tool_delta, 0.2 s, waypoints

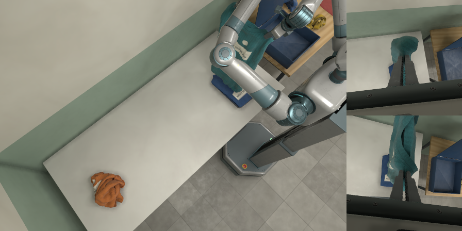R 501 949 807, -12 91 40, 75 -18 63, 7. L 350 948 975, -12 91 40, 75 -18 63, 6. Base. Camera 2425, -1 94 35, 100 1 0

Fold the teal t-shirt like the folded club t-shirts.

R499502500500500500500 L500502500500500500501 B502520500
